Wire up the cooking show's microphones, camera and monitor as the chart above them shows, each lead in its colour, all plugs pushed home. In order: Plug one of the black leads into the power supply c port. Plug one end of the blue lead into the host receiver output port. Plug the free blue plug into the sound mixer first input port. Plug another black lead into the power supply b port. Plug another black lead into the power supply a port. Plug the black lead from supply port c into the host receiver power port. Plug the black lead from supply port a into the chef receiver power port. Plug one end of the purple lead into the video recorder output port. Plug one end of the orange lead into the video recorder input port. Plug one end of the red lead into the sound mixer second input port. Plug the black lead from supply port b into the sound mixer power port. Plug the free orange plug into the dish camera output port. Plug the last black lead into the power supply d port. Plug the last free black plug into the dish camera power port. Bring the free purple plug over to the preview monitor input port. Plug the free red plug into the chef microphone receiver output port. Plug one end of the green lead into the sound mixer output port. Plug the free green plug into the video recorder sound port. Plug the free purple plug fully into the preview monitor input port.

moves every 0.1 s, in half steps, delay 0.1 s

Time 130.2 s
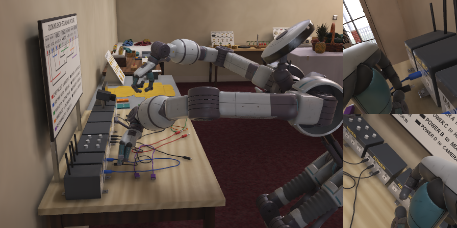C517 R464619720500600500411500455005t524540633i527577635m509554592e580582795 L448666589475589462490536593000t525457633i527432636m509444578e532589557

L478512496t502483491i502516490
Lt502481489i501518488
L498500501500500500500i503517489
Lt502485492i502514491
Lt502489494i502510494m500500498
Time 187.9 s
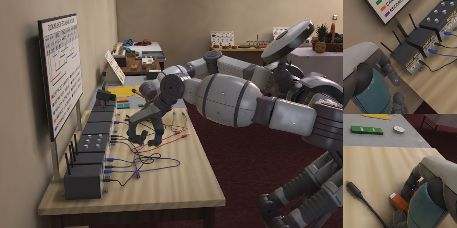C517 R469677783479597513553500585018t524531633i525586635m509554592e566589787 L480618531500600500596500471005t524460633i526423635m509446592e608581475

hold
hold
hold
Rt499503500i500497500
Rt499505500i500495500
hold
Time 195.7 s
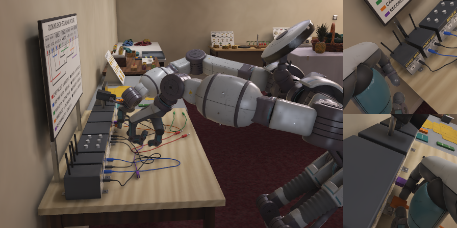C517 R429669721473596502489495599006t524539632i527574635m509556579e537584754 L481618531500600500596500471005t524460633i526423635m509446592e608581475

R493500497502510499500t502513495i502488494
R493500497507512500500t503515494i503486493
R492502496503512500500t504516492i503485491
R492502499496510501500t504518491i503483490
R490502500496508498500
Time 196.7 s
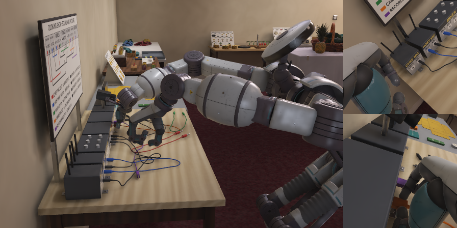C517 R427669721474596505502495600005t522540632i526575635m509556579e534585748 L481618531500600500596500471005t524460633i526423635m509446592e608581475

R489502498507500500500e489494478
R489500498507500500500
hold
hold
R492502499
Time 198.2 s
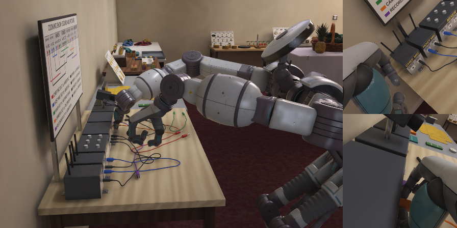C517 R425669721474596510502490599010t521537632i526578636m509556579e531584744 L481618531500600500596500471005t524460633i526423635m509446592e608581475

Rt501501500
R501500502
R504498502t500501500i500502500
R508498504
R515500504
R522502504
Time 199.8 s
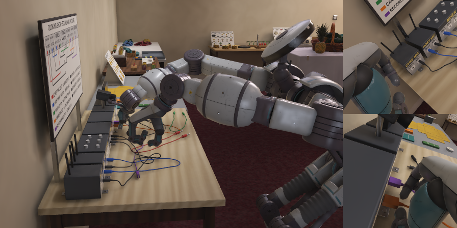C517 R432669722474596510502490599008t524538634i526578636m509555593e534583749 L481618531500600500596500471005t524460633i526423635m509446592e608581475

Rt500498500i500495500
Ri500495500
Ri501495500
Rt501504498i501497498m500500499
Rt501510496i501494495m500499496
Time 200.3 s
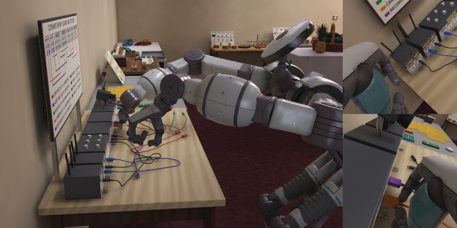C517 R432669722474596510502490599004t524538634i527571636m509555593e534583749 L481618531500600500596500471005t524460633i526423635m509446592e608581475

Rt501511496i501493495
Rt502511496i502491495m500500496
R499500498t502511496m500500496
R497500500m500500496
R494500499t502511495i502489494m500500496
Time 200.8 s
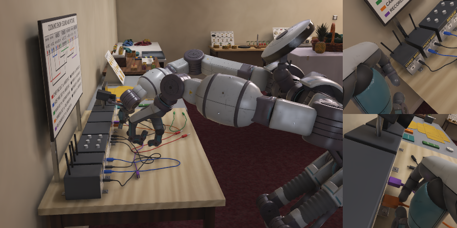C517 R432669722474596510502490599003t524540634i527572636m509554588e534583749 L481618531500600500596500471005t524460633i526423635m509446592e608581475

R493500497t502513494i502487493m500500496
R493500497t503515493i503485492m500500496
R492500499t503517492i503483490m500500496
R490498497t504519491i504481489
Rt503520490i500478486m500501498
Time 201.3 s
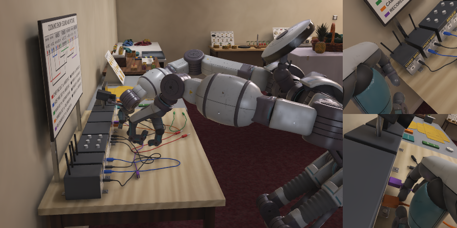C517 R431669722474596511503490599002t523541633i531572637m509554581e534583749 L481618531500600500596500471005t524460633i526423635m509446592e608581475

R491498494t504519491i499482488m500501498
R492500499500498500500i503483490
Rm500501499
hold
R490498497t504516492
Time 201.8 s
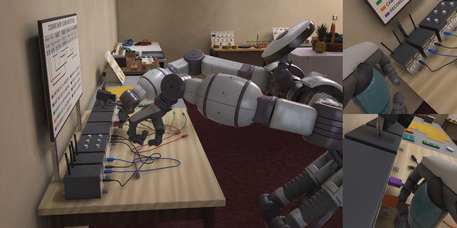C517 R431669722474596510502490599000t523547631i528567634m509555579e534583749 L481618531500600500596500471005t524460633i526423635m509446592e608581475

R499498498t503511495i502489493m500499503
R504498499t502501499i500500498m500498509
R504500499t501494502i499508501m500499508
Rt500493502i497509501m500499510
R502498499t500493502i498509501m499500507
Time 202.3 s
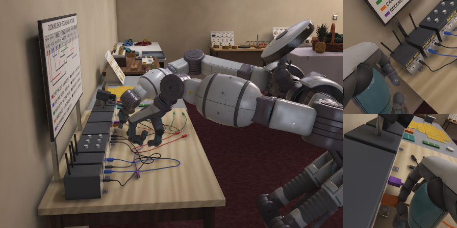C517 R432669721474596510502490599000t524546632i528569634m509554586e534583749 L480619531500600500596500471005t524460633i526423635m509446592e608581475

Rt500497501i499503500
R501498502m500501502 L501502504t500502500i500498500
R507482500t500501500 L502506520502502499500t500506500i499494500
R513464498i500499500 L508510541503504498500
R526444496 L512516568504506499500
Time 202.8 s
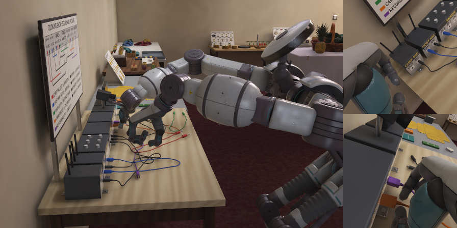C517 R433668721474596510502490599005t524540634i526577635m509554593e535582750 L481619532500600500596500471008t524462633i526421635m509446592e608581475

R539436499499498498500 L516522587504508499500t500502501e483496507
R543430501499488498500e538458542 L520526599506510498500e475494510
R538434502499476496500e544456547 L521526604506510498500t500501500e472492513
R528444502498468494500e545468549 L519524605508510497500e469492512
R518458501500464493500e540496552 L519526605508510497500
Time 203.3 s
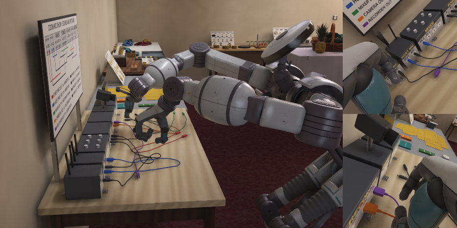C517 R441652721474596508493490599004t524541633i526576635m509554593e543573759 L485625554502600504593500464014t524466633i526417635m509446592e603580477

R514468502500462493500e540512555 L518526606508510497500
R514472502498462494500 L518526606508510497500
R514474502498462494500 L516524604508510497500
R516476501499462496500 L519522605508510497500e450494529
R514478499499462496500e539514543 L519524605508510497500e448494530
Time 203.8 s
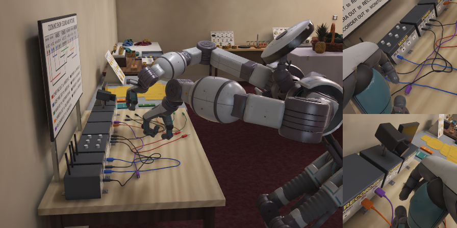C517 R446643721478598499460492591004t524541633i526576635m509554593e553572772 L490631582505599510590500456015t524467633i526417635m509446592e592579483

R513480501499462496500e537526545 L519524605506510498500e447494533
R512482503501462494500e537524540 L519524605506508498500e444494538
R514484502501462494500e536512536 L519524605506508495500e443496541
R516484501501462494500 L519524605506510495500e440502543
R514482499501462494500 L518524603508510497500e439502549
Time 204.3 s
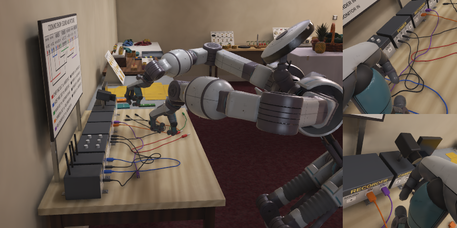C517 R450637721484599494432493573004t524541633i526576635m509554593e563576782 L496637609509599514586499449015t524467633i526417635m509446592e578577492

R514482499502462496500 L519524605508510497500e440502551
R513482501500462497500 L519524605508510497500e440502556
R514484499502462496500 L518524606508510497500e439506559
R514484499502462496500e526518523 L518524606506510495500e440506563
R514482499502462496500e524528522 L519524605506508495500e441510565
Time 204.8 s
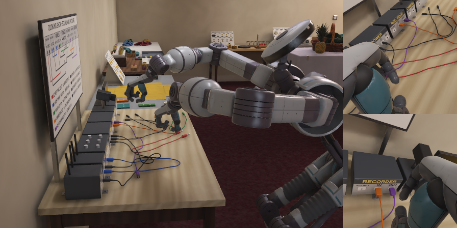C517 R454633720491599492411495545004t524541633i526576635m509554593e571577788 L501643636514597518581500441015t524467633i526417635m509446592e562577506

R513484501502464496500 L518526603506508498500e443510568
R514482502502464496500 L518530603506510498500e445518570
R514482499503462498500 L518534603506510495500e444524576
R514484499503462498500 L518538600506508495500e448526578
R514482499503462498500 L517538599506508498500e454526573
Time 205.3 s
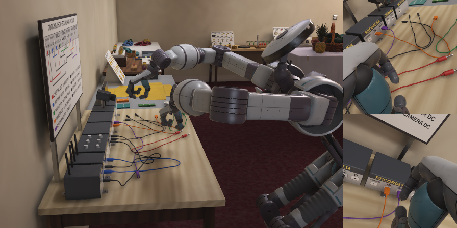C517 R458628720496600493401497513004t524541633i526576635m509554593e576581793 L506651664520596521575499434015t524467633i526417635m509446592e547580525

R514480499503462498500 L516536590506508498500e461526568
R513478498503462498500 L513530579506508498500
R516484498505462496500 L512528558503506498500
R513480498504464499500 L507518540
R513480498504466499500 L501508519502500499500
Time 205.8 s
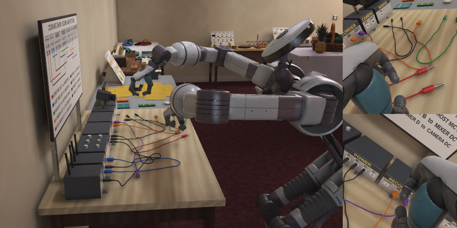C517 R462623720500600497402499478004t524541633i526576635m509555593e580581795 L510659686524594523571499429015t524467633i526417635m509446592e537587542

R513482498504470499500 L502504506
R510486497502478499500
R506490498502484499500
hold
hold
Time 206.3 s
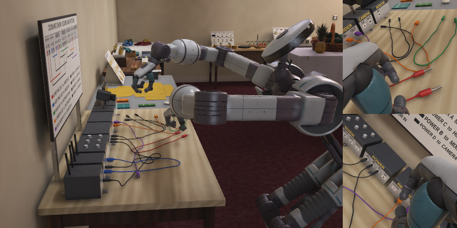C517 R464619720500600500410500456004t524541633i526576635m509555593e580582795 L511660688525594524571500429015t524467633i526417635m509446592e536588544

hold
hold
L510510510
L520522520
L531536529e489512525
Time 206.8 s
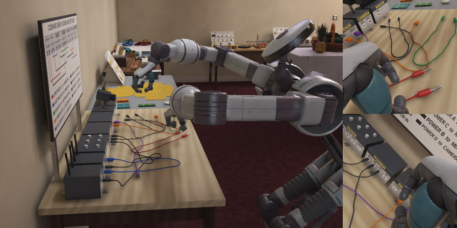C517 R464619719500600501411500455004t524541633i526576635m509554593e580581795 L512662689525594524570500429015t524467633i526417635m509446592e536589545

L534540533501498502500
L532540531
L526536526
L516536515
L509534509
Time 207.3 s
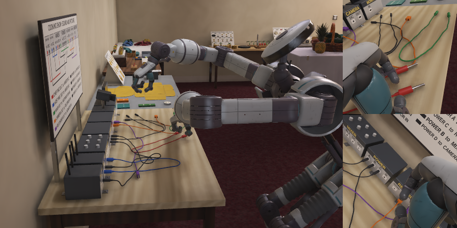C517 R464619720500600501411500455004t524541633i526576635m509554593e580582795 L519671696524594525571500430015t524467633i526417635m509446592e533594551

R500500500 L502530503e497516507
L500524500
hold
hold
L500504500
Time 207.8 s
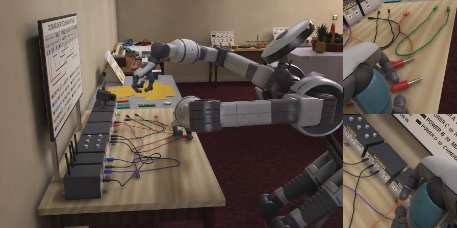C517 R465619720500600501411500455004t524541633i526576635m509554593e580582795 L520677697524594525571500430014t524466633i526417635m509446592e532599553

hold
Lt500499501i500501500
Lt500496501i501505501
Li501505500
Lt500496500i501505500
Li500505500
Li500505500
Lt499498500i500505500
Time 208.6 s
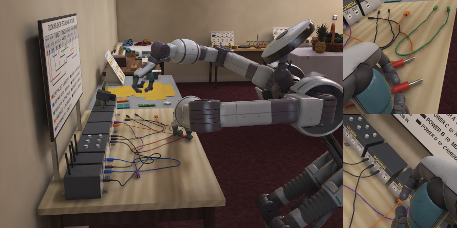C517 R465619720500600501411500455004t524541633i526576635m509554593e580582795 L520677697524594525571500430007t525463633i527424635m509446592e532599553

Lt499497501i500505500
Lt499497501i500505500
Lt499500501i500501500
Lt500494497i501506496m500500499
Lt501487494i503513492m500500496
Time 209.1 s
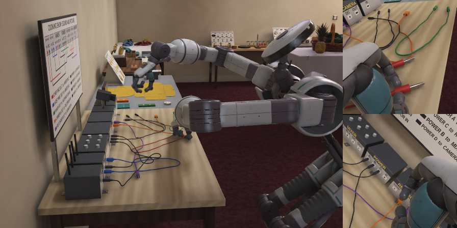C517 R465619720500600501411500455004t524541633i526576635m509554593e580582795 L520677697524594525571500430002t525461633i527429636m509446592e532599553

L500502500t502481491i504518489
L500494500m500500496
L500486500t502480492i503518490m500500496
L500474500t502484493i503514492m500500496
L500464500t502488495i502511495m500500496
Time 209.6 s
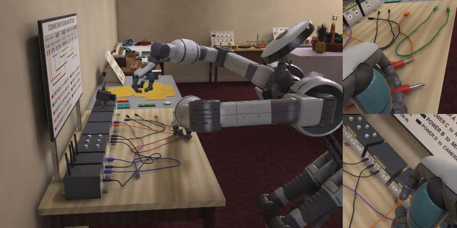C517 R464619720500600501411500455004t524541633i526576635m509555593e580582795 L520676697524594525571500430000t524459632i527431634m509446587e532598552

L500454500t502492496i501508496m500500496
L500454500m500500496e503462500
L500470500m500500496e501474502
Re503496500
L500500500m500499498
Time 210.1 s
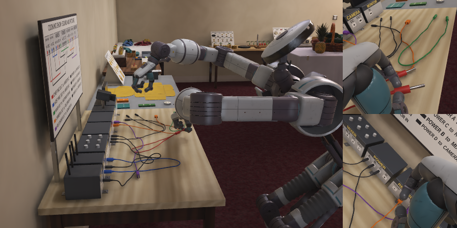C517 R465619720500600501411500455004t524541633i526576635m509554593e580582795 L520666697524594525571501430001t524459633i527431635m509446580e533591552

hold
hold
L494490492501492502500
L484476482501484502500
L478460469502476503500
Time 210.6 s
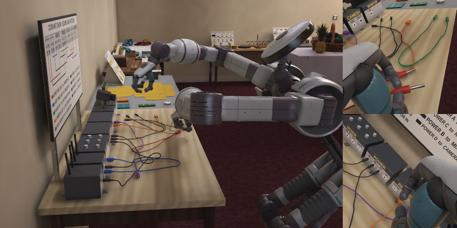C517 R464619720500600501411500455004t524541633i526576635m509554593e580581795 L520665697523594525572501431001t524459633i527431635m509445579e533591551

L472452461502468503500
L468446456504464505500t503490496e516484461
L467448455504462505500t503488495i502511495e517476465
L468456456504462505500t503486493i503512493
L467464457504462505500t503484492i503514492
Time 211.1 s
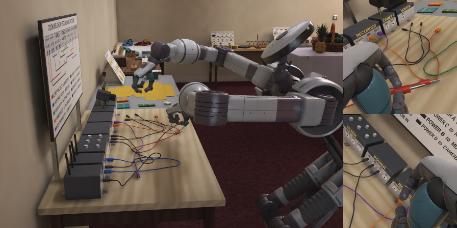C517 R464619720500600501411500455004t524541633i526576635m509555593e580581795 L512653687512594533589505454001t524459633i527431635m509445579e537587542

L467478457501462504500t503482491i503516490
L467486457501462504500t503480490i501517489e506492491
L467494457502460506500
L468498459500460507500
L468500459499462506500
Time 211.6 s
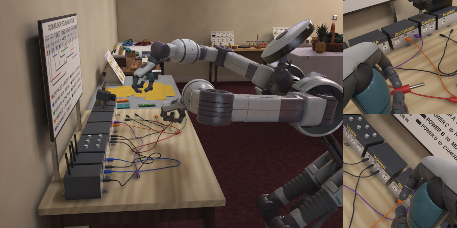C517 R464619720500600501411500455004t524541633i526576635m509555593e580581795 L502647676496593538599510487000t524459633i528432635m509445579e539586537

L468502459499462506500e497496507
Re500506500 L468504459499462506500e497498510
L468504459497462507500e493498517
L468504459497460507500e491498521
L466500460497460507500
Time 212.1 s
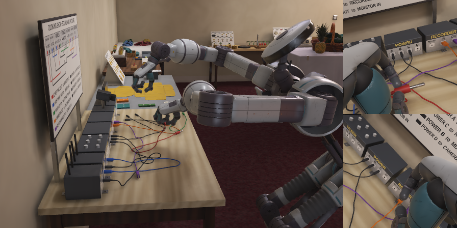C517 R465619720500600501411500455004t524541633i526576635m509555593e580582795 L493647665479592534597515521000t524459633i528432635m509445579e539587537

L467502462496460505500
L466504460496462505500
L467504462495462506500e488498531
L466504460495460506500e487494534
L466502463494460505500
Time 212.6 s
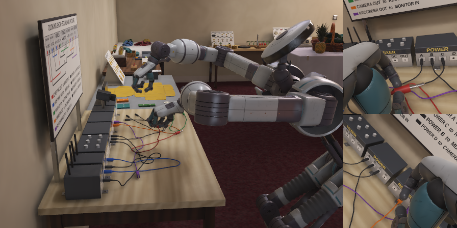C517 R464619720500600501411500455004t524541633i526576635m509555593e580582795 L484647654464590523583520552000t524459633i528432635m509445579e537587542

L465504461495460504500
L465504461495462504500
L465504461495462504500e489502533
L466502463494460505500
L464502464492460503500t504480490i503516491e487490544
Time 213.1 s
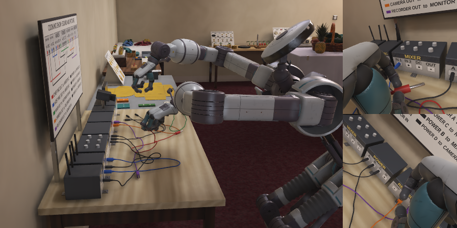C517 R464619720500600501411500455004t524541633i526576635m509555593e580582795 L474647643455589507560524576000t524459633i528432635m509445579e534589549

L464512464492460503500e489482545
L462514461492460503500e490486544
L462520461492462503500e489502543
L462530461494462502500e490498547
L463540463494462502500e490490557
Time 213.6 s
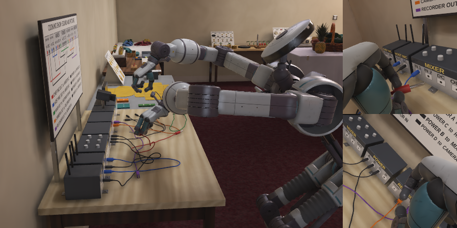C517 R464619720500600501411500455004t524541633i526576635m509554593e580581795 L464649632454587486529530591000t525458633i527431635m509445579e531587560

L461534464494462502500t504482491i503515492e492480560
L468540466493464500500t504480489i503517490e492494557
L469534471496468501500e493502552
L476526478496476501500i503517490e495506541
L484516485497486500500e497502527
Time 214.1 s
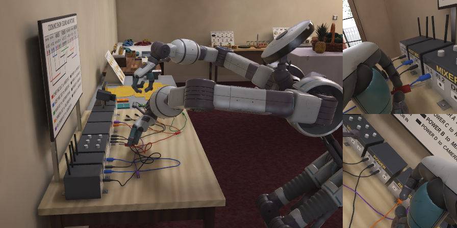C517 R464619720500600501411500455004t524541633i526576635m509555593e580582795 L455659622460586468499535594000t525458633i529431635m509445579e529585574

L494510492498494501500
Lt504482490i503515491
L502500499500500500500t503485493i502512494m500499499
Lt502489495i501508496m500499498
Lt502491496i501507497m500499499
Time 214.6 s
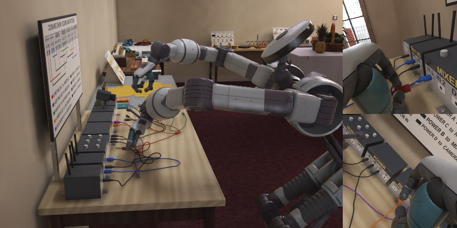C517 R464619720500600501411500455004t524541633i526576635m509554593e580582795 L453661620462585464492536593000t526458633i527431635m509444578e529586577

L498502501500498500500
L492510499501494494500m500500501
L486520498500490490500e496516528
L480526497501486487500e495518538
L476526498501484487500t502490495i502509495e498522541
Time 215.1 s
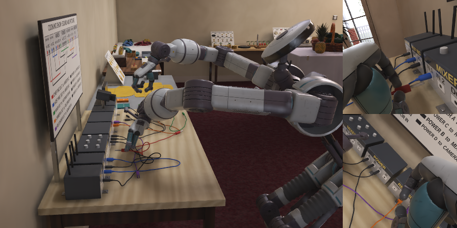C517 R465619720500600501411500455004t524541633i526576635m509554593e580582795 L452663619467587463490536593001t526459633i527431636m509444578e528588580

L475524496503488490500t502488494i502511494e496524535
L473518497501494494500t502486493i503512493e499526523
L483510497t502484492i503514492
L494504499500500500500t502482491i503516490
Lt502483491
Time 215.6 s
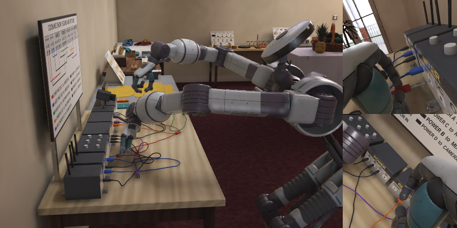C517 R464619720500600501411500455004t524541633i526576635m509554593e580582795 L447669619477589461484536592001t526458633i529431636m509444578e528594588

Lt501487493i500512493m500500499
Lt501491496i500508496
hold
Li501507496m500500501
hold
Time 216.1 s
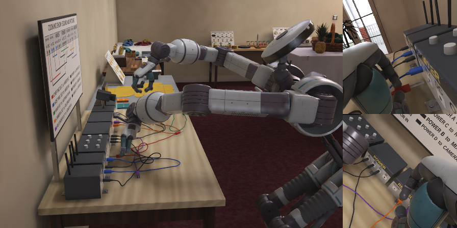C517 R464619720500600501411500455004t524541633i526576635m509554593e580582795 L447669619477589461484536592001t526458633i527431636m509444577e528594587

L496496501
L490492503500504500500
L487492502502506499500
L488496501e499506498
Le498514497
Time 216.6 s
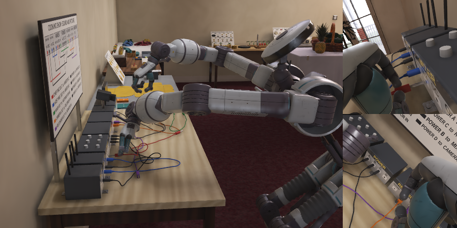C517 R464619720500600501411500455004t524541633i526576635m509555593e580582795 L445668619476589462486536592001t526458633i527430636m509444578e528593588

L496504498
L498504497
L498506497i502509496
Lt502489494i502511494
L496502498t502487493i502513493
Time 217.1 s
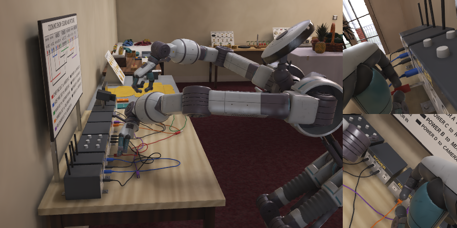C517 R465619720500600501411500455004t524541633i526576635m509554593e580582795 L444668619476590462487535593001t525458633i527430636m509444578e528596587

L493498497t503485492i503515492
L490498497t503483492i504516491
L489498498t504481490i504518489e500512500
Lt504481490e498514501
hold
